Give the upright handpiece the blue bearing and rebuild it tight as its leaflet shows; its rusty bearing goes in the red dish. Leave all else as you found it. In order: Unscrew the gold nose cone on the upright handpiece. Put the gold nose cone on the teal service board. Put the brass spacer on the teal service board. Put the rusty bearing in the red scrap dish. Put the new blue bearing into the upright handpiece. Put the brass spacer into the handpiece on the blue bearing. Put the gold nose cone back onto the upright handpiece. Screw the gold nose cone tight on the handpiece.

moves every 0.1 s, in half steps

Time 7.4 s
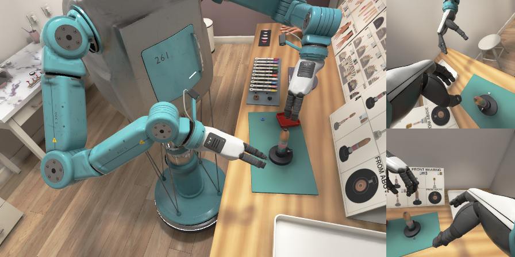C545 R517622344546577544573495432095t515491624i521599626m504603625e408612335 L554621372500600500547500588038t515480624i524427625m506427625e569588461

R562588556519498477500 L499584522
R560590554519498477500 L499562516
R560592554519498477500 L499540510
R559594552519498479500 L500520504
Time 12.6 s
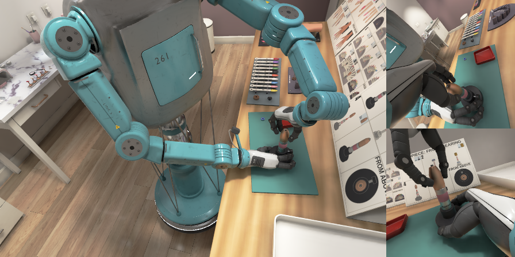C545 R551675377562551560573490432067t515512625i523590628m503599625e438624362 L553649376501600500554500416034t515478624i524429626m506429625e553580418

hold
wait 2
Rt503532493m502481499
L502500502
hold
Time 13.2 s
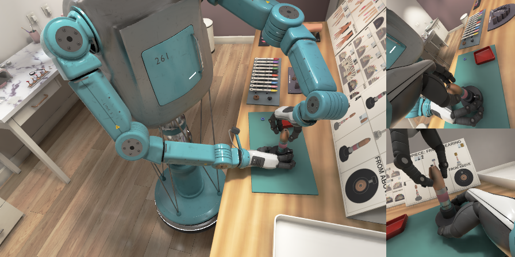C545 R551675377562551560573490432067t516512625i523590628m504599625e438624362 L553649376501600500554499416034t515478624i524429626m506429625e554580419

hold
L500502500
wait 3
Rt503532493i496491500 Lt500496500i500506500m500505500
hold
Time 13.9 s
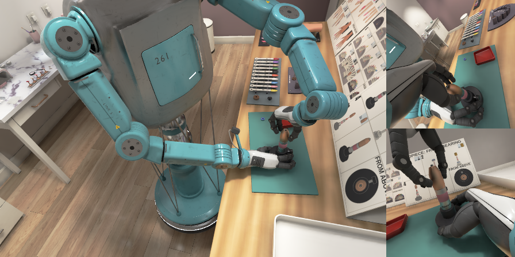C545 R551675377562551560573490432067t516512625i523590628m504599625e438624362 L553649377501600500554499416032t515477624i524430626m506429625e554581419

L500500500500498502500t500496500i500506500m500505500
Lt500501500i500506500m500505500
Li500506500m500505500
Li500506500m500505500
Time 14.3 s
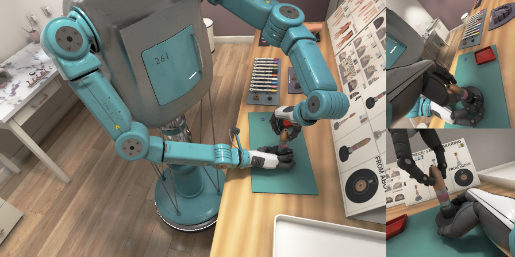C545 R551675377562551560573490432067t516512625i522590628m504599625e438624362 L553649377500600500555500416024t515476624i524438626m506436625e554581419

L502500498500498500500i500506500m500505500
Li500501499m500505500
Lt501494499i499504498m500502498
L500502498500498500500t502483497i498508497m500506497
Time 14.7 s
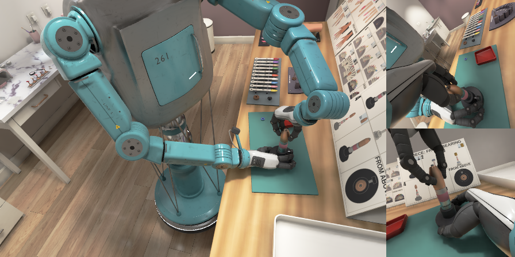C545 R551675377562551560573490432067t516513625i522590628m504600625e439624362 L553649377500600500555500417021t515477624i524441625m506440626e554581419

L500502500500494500500t502475493i497512496m499510495
L500500500500490500500t502481495i498510497m499508496e506494504
L500500500500486500500t502481494i498511496m499509496
L500500500500480500500t503481495
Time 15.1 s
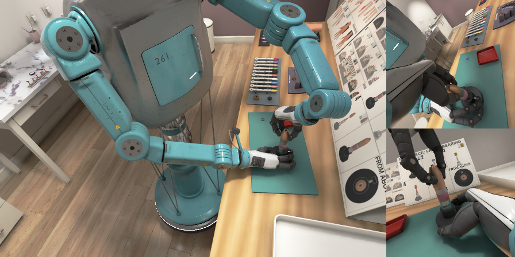C545 R551675377562551559573490432067t516513625i522590627m504600625e439624362 L553649377500600500561500421018t514474624i524442625m505440625e555580420

L500500500500476500500
Rt504531494i495490501m502480500 L500500500500476500500
L500500500500476500500t504479494m500510496
L500500498500476500500t505476493i497511496m500511495
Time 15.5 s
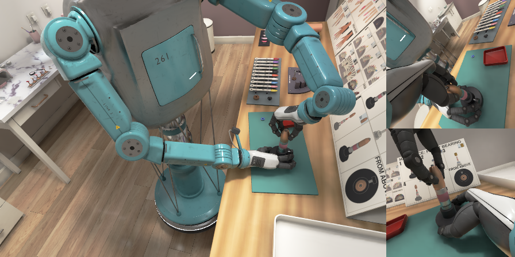C545 R551675377562551559573490432067t516513625i522590628m504600625e438624362 L553649377501600500574500433017t512474624i524443625m506440625e557581422

L500500498500478500500t507474491i497512495m500513494
L500500500498478500500t508473491
L500500500498476502500
L500500498500476502500t509473491m499514494
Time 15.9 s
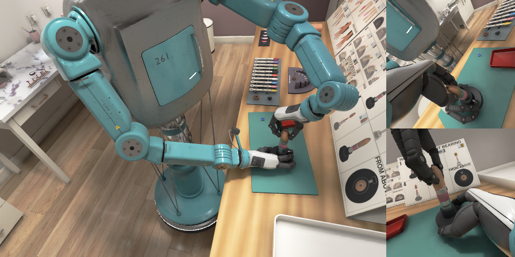C545 R551675377562551560573490433067t515513625i522590628m504600625e438624362 L553649377500600500584499446017t510473624i524444625m507439625e559582426

L500500498500476500500
L500500498500476500500t511473491m499515493
L500500498500474500500
L500500498500476500500
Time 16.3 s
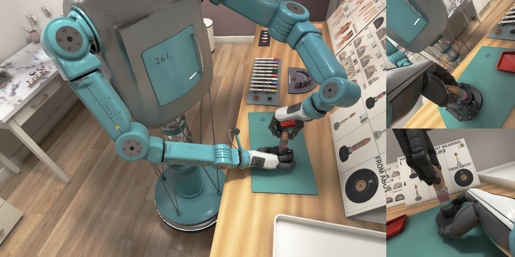C545 R551675377562551560573490433067t515513625i522590628m504600625e438624361 L553649377500600500592500461017t510473624i524444625m507439625e561583429

L500500500500478500500t512473491i497511496
L502500500500482500500e511496515
L502500500500490500500
L502500500
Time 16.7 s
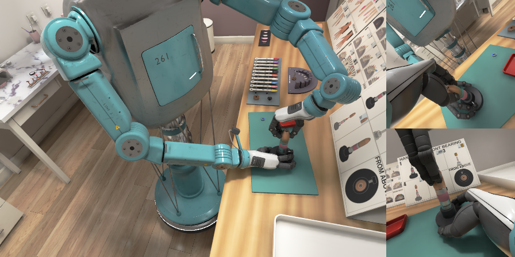C545 R551675377562551560573490433067t516513625i522590628m504600625e439624362 L553649376500600500596500473017t515474624i524443625m507440625e563583432

Rt505531493i495490500m503479499 L502500500500498500500
hold
L502502502500496500500t504475491m499512494
L502502502500478500500t503478493i498511496m499510495
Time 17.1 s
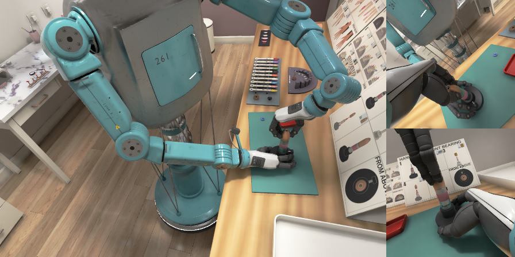C545 R551675377562551559573490432067t516513625i522591628m504600625e439624362 L553649376500600500597500474017t518474624i523442626m506441625e563583432

L502502502500452500500t502480494i499510496m499509496
L502502502500424500500t502482495i499509497m500508497
L502502502500400500500t502483496m500507497e534508600
L502502504498390500500t502485496i498508497
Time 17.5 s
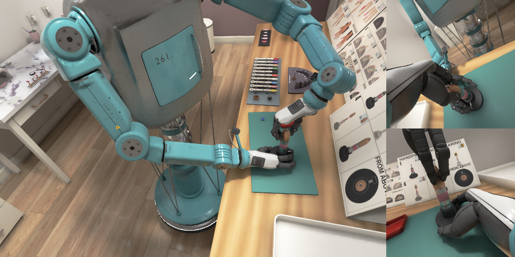C545 R551675377562551559573490432067t517513625i522591628m504600625e439624362 L553649376501600500597499526018t517474624i525442626m506440625e568585446

L502502506498388500500
L502502504500398500500t503486496
L500502504500408502500t503487497
L498504504498412502500i498508498e497512554
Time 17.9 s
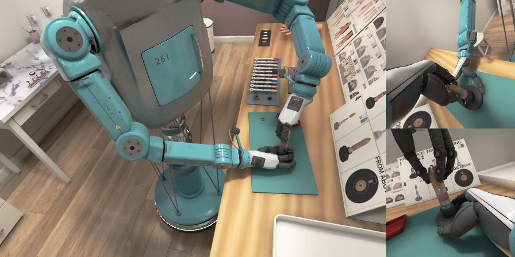C545 R551675377562551559573490432067t517513625i522591628m504600625e439624362 L553649376501600501553499585018t516473624i525442626m506439626e572584464

L496504506498414502500e479544549
L496502504500414500500e460572539
L500502506500404500500e447584521
L500502504500394500500t503489497i498509497
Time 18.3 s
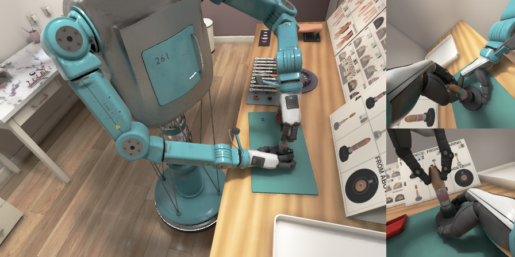C545 R551675377562551559573490432067t516513625i522590628m505600625e439624362 L553649376500600500490500599018t515472624i525441626m506438626e565597471

L500502504500388500500
L500502504500386500500
L498502504500386498500
L498502504502386498500t501490497i497510496
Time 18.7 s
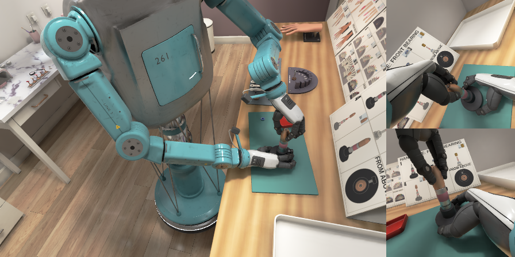C545 R551675377562551559573490432067t516513625i522590628m505600625e439624362 L554649376500600499420500560018t517472624i525440627m506438626e552611462

R502502496 L496502504502404500500
L494502504502430500500t499489497e458518442
L494502504502460500500
L496500504502484500500t499490497i498510497
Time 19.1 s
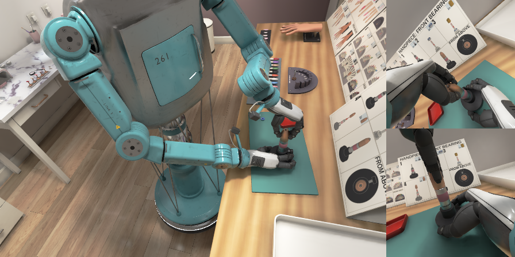C545 R551675377562551559573490432067t516513625i522590628m505600625e439624362 L554649376500600499401500511018t517472624i524440626m506438626e543616450

hold
hold
Rt503531493i494491500m504480500 L500500500500500500500
hold
hold
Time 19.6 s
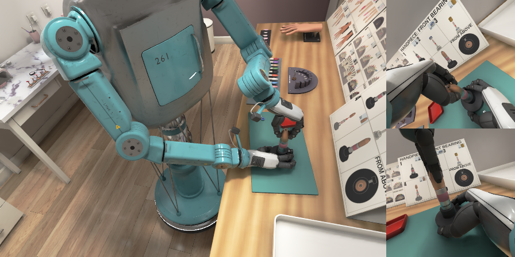C545 R551675377562551559573490432068t516513625i522590628m505600625e439624362 L554649376501600499400501509018t516473624i525441626m506439625e543616449

hold
L500500500500500500500t498488497m500508497
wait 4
L500500500
hold
hold
hold
L496500502t499492498i499505498m500505498
L492500504502502502500t500498500i500501500m500501500
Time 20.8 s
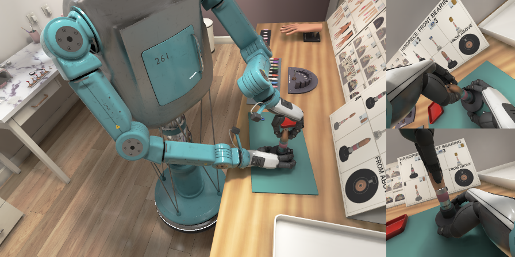C545 R551675377562551559573490432068t516512625i522590628m505600625e439624362 L554649376501600499400501509019t516474624i525441626m506439626e543616449

L492502504t500501500i500499500m500499500
L494502504502504502500t500502500i499500500
L496502502502518500500t500503500i499500499m500499499
L496502502502538500500t500504500i499500499m500499499
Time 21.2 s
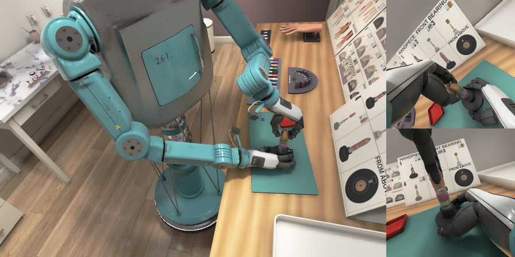C545 R551675377562551559573490432068t516513625i522590628m505600625e439624362 L553649376501600500402501518024t516476624i525437627m506436626e543616451

L498502502500568500500t500506500i499494499m500493499
L498502500500596502500t499503500i499492498m500493499e561466576
L498502500502610500500t499500500i499492498
L500500500500614500500t499497500i499496499m500499500
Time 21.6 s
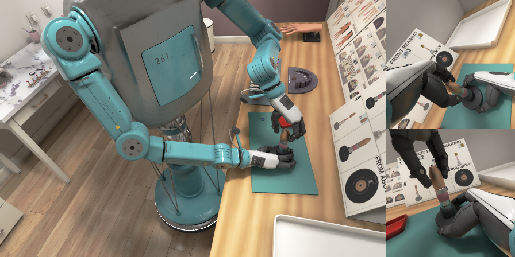C545 R551675377562551559573490432068t516513625i522590628m505600625e439624362 L553649377501600501437500577035t515479624i524428625m506429625e554610464

Rt505531493i495491500m503479499 L500498500500614502500i500500501
L500500500500612502500i500502501
L500500498500606502500e555420507
L500498498498598502500e555408481
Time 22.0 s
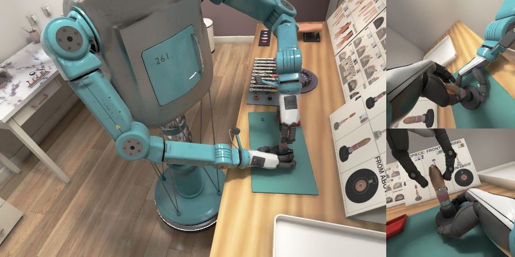C545 R551675377562551559573490432068t517513625i522591627m505600625e439624362 L552649377501600501512499599032t515476624i524429625m506430625e566595471

L504496500498590502500e544418465
L506498500500586502500
L504498498500586500500
L500498498500594502500
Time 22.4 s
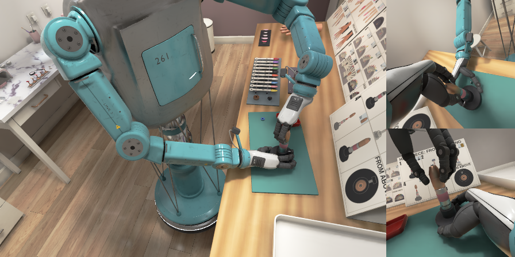C545 R551675377562551559573490432068t517513625i522591627m505600625e439624362 L553649377501600500569499572032t515476624i524430625m506430625e571585463

L500498498500604502500
L500500498500610500500
L500500498500612500500e471488388
L500500498502614500500
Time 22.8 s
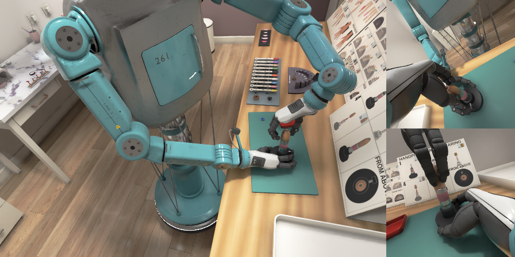C545 R551675377562551559573490432067t517513625i522591627m505600625e439624362 L553649377500600499600500499032t515476624i524430625m506430625e567585443

L500500498502614498500
L500500500502612496500
L500500500502608496500
L500500500502586498500t500499500e465482446
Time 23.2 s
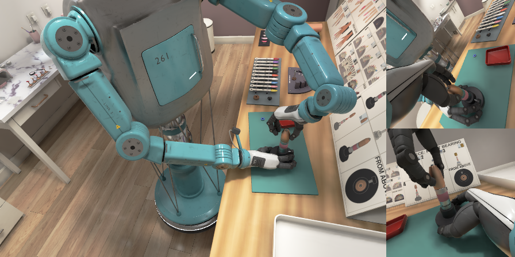C545 R551675377562551559573490432067t517513625i522591627m505600625e439624362 L553649377499600499569500428033t515478624i524430625m506430625e557582423

L502500498502558498500
L502500500502530498500t499497500
hold
L500500500500502498500
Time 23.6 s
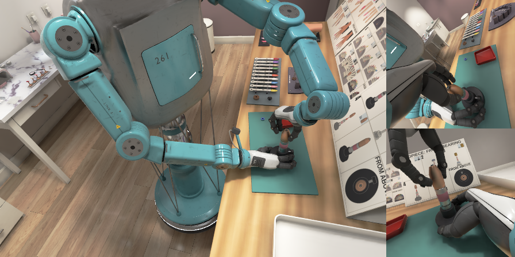C545 R551675377562551559573490432068t517513625i522591627m505600625e439624362 L553649377500600500554500416033t515477625i524430625m506430625e554580419

hold
Lt499497500
Lt500498500i500503500m500502500
L502502498t500499500i500505500m500505500
L502502496i500505500
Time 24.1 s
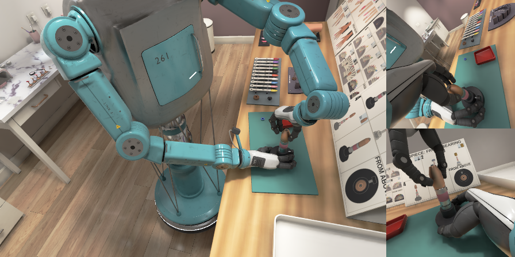C545 R551675377562551559573490432067t517513625i522591627m505600625e439624362 L553649376500600500554500416030t515477625i524432626m506432625e554580419

Li500505500m500505500
L500500498500498500500i500505500m500505500
Li500505500m500505500
Li500506500m500505500
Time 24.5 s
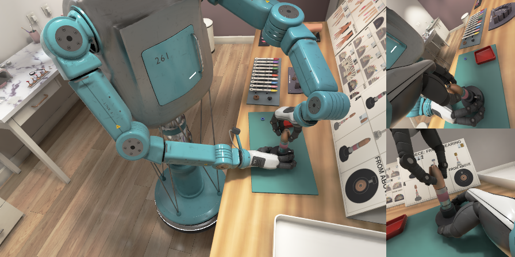C545 R551675377562551559573490432067t517513625i522591627m505600625e439624362 L553649376500600500555500416023t515476625i524438626m506438625e553580418

Li500502500m500505500
L502500500500496500500m500505500
L502500500500484500500t500495499i499503499m500501499
L502500500500468500500t500490498i499506498m500502498
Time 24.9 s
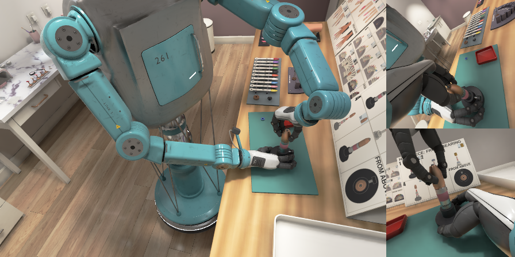C545 R551675377562551559573490432067t517513625i522591627m505601625e439624362 L553649376500600500559500419021t515477625i524440626m506441626e554580419

Rt503530494 L500502500500438500500t501487497i499507498m500503497
L500502500500408500500t502489498m500505498
L502500500498392500500t503489498e553514583
L502500500498388500500t503488498i499507498m499506498
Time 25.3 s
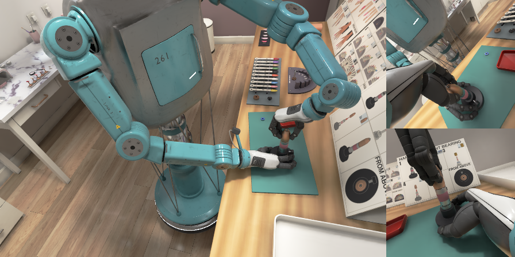C545 R551675377562551559573490432068t516513625i522591627m505601625e439624362 L553649376501600500594499467019t514475624i524440626m507440625e561583430

L502500502500388500500t504486497i498508497
L502500502500388502500m499507497e539510614
L502500504498386502500
L502500504498388500500
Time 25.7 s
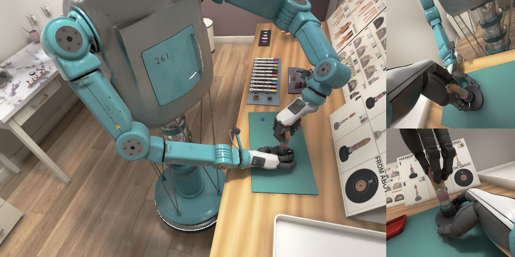C545 R551675377562551559573490432068t516513625i522591627m505601625e439624362 L553649375501600500588499548018t514474624i524440625m506441625e570585452

L500500504498398500500
L498502504498408502500
L496502504498412502500e493520555
L496500504498414502500e475554548
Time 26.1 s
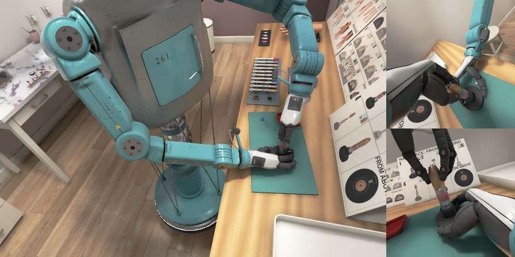C545 R551675377562551559573490432068t516513625i522591627m505600625e439624362 L553649375501600500535499594018t514474624i524440626m506440625e571586467

L496500504500412500500e456580535
L496500504500402500500
L496500502500392500500
L496500502498388500500
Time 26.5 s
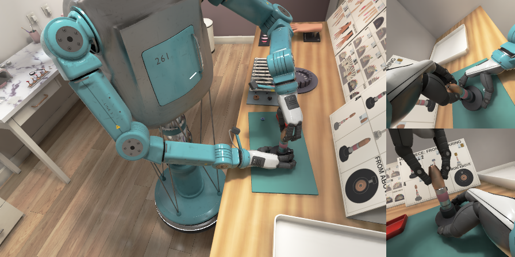C545 R551675377562551559573490432068t516513625i522591627m505600625e439624362 L554649376500600501465499594018t514473624i524439626m506440626e562601470

L496500502498388498500
L496500500500388498500
L494500500502388500500t504488497i498511497m500508496
L494500500502410500500
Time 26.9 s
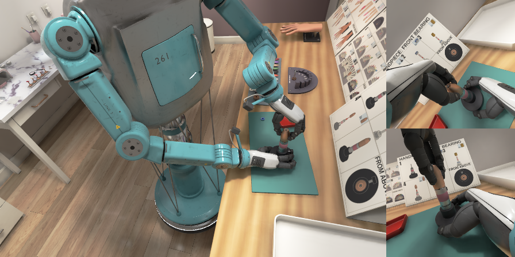C545 R551675377562551559573490432068t516513625i522591627m505600625e439624362 L554649376500600499407500537018t515473624i524439626m506440625e548614456

L494500500500440498500
L494500500500468498500
hold
hold
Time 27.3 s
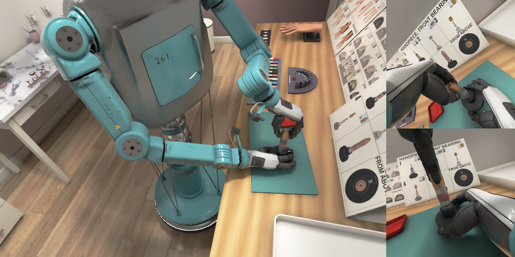C545 R551675377562551559573490432068t516513625i522591627m505600625e439624362 L554649376501600499400501509018t516473624i524439626m506440625e542616449

L500500500500500500500
hold
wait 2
L500500500
Lt501488497m500506498
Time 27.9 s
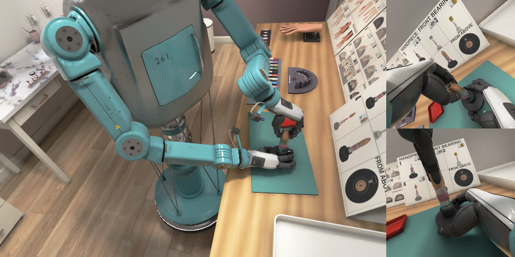C545 R551675377562551559573490432068t516513625i522591627m505600625e439624362 L554649376501600499400501509018t516474624i524439626m506441625e542616449

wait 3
L496500498t500493498i499506498m500504498
L494500496502502502500t500499500i500501500m500501500
Lt500501500i500499500m500499500
L496500498500504500500t500502500i500499500m500499500
